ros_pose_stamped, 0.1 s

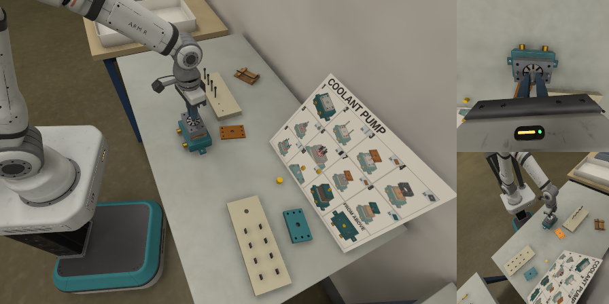R 484 177 121, 1 0 -100, -48 88 0, 11. Base. Camera 526 -362 693, 9 56 -83, 100 -8 5
pose: {position: {x: 0.4835, y: 0.1767, z: 0.1211}, orientation: {x: -0.247, y: 0.969, z: 0.000, w: 0.006}}
gripper: {position: 0.0114}
base: {forward: 0.0000, left: 0.0000, turn_left: 0.000}

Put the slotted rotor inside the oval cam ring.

pose: {position: {x: 0.4828, y: 0.1768, z: 0.1209}, orientation: {x: -0.247, y: 0.969, z: 0.001, w: 0.002}}
gripper: {position: 0.0224}
